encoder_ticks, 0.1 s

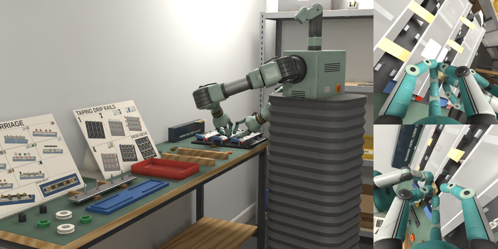R joints 63 12 -112 124 43 -122 -35, 440 32 41, 79 19 -59, -57 -15 -81, 18, tips 0 -15 146, 18 8 146, -14 8 146. L joints 66 37 -86 98 -106 59 -58, 487 42 36, 2 -60 -80, -11 -80 59, 1, tips 0 9 146, 11 2 147, 0 -5 145. Torso joints 437. Base. Camera -1116 2051 505, 68 -72 -16, -73 -69 0
2770,2187,779,3455,2535,660,1649,18,0,-15,146,18,8,146,-14,8,146,2800,2465,1068,3163,838,2715,1386,1,0,9,146,11,2,147,0,-5,145,437,0,0,2048

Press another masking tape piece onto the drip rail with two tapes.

2754,2192,787,3482,2548,617,1661,19,0,-15,146,18,10,147,-15,9,146,2799,2464,1068,3162,838,2715,1386,0,0,6,145,7,3,145,0,-3,144,437,0,0,2048
